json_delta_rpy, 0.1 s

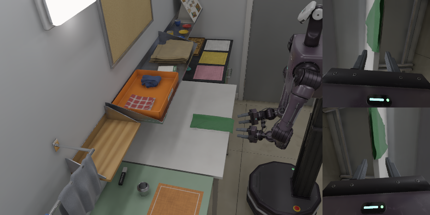R 375 -74 5, 96 21 -19, 20 0 98, 46. L 374 70 5, 96 -21 -19, -19 0 -98, 45. Base. Camera 362 1566 1324, 27 -76 -59, -96 -28 -8

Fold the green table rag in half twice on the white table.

{"right": {"position": {"x": 5.0, "y": 0.9, "z": -0.7}}, "left": {"position": {"x": 5.0, "y": -1.0, "z": -0.7}}}
